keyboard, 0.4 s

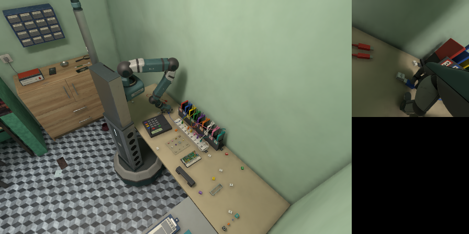R -68 1245 1230, 0 100 7, 99 -1 16, 15, tips 17 26 106, 17 67 108, 7 43 74. Base. Camera 1249, 1 73 69, 100 -1 0

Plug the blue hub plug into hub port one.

> d11 r3 w1 i1 e2 j1 x9 thumb 0 8 -2 index 2 -11 -5 middle 0 0 -2
